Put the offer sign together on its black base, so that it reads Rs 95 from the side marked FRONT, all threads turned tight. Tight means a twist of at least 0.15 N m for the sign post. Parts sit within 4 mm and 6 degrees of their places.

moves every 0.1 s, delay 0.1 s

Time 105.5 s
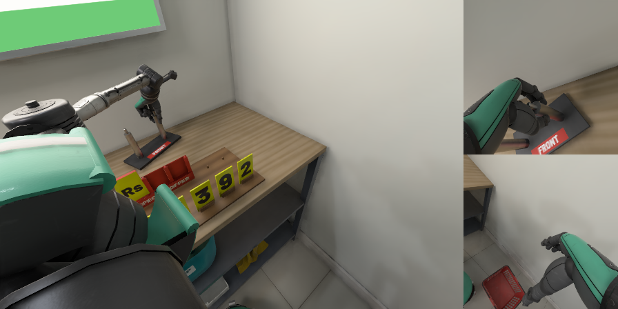C541 R584523208500600499561501579096t515488623i521606624m504606625r487607622l472604602e563523120 L409591420500600498569499427017t516468624i523436625m506437625r490459558l479460553e406540318 E548536

L498497501501553499500i499512496r499499498l500499499
L498497501502551500500
L499497501502549500500e501507500
L499497501501547500500
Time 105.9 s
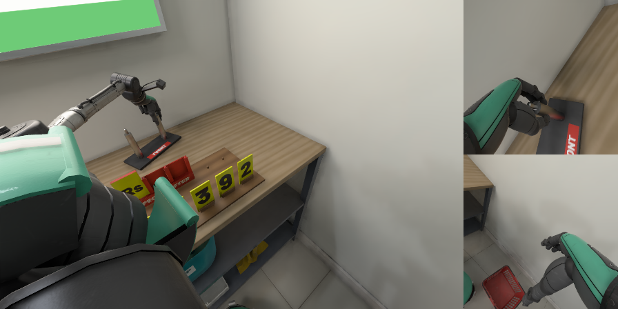C541 R584523209500600499561501579096t515488623i521606624m504606625r487607622l472604602e563523120 L409592420500600498502498400017t516468624i524436625m506438624r490458556l478459552e403545313 E548536

L500498501501545500500t500474490r500499499l500499499
L501498501501543500500
L500496501502530500500
hold
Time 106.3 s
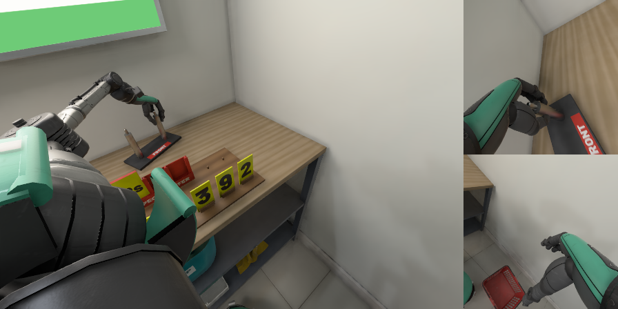C541 R584523209500600499561501579096t515488623i521606624m504606625r487607622l472604602e563523120 L409592420499600498443498418016t515468624i525436625m506437625r490457556l478458551e411540322 E548536

L500496501501503499500
hold
hold
L501496501500498500500t500478492i497511496m500509496
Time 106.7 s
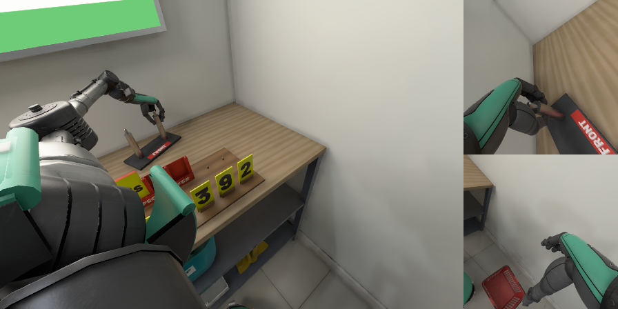C541 R584523209500600499561501579096t515488623i521606624m504606625r487607622l472604602e563523120 L409592420500600499439499421016t516468624i525436625m506437625r490457556l478458551e412540323 E548536

L501497501500496500500t500491498i499505499m500504499
L501497501500490500500t500501500i500499500m500499500
L500497500500481500500
L500498500500468500500t501501500i500498500m500498500
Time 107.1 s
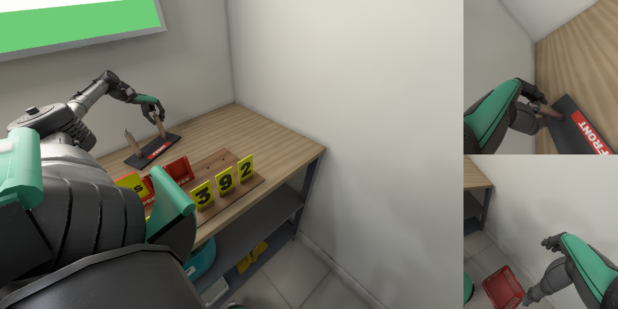C541 R584523209500600499561501579096t515488623i521606624m504606625r487607622l472604602e563523120 L409592420500600499446499416020t515470625i525435625m506436625r490457556l478458551e408542319 E548536

L500499500500458500500i500497500m500498500e482513477
L500499500501454500500t501504500i500495500m500495500
L501499501501453499500t500505500r500501502l500501501
L501500500500452499500t500505499i499498500r500502506l500502503
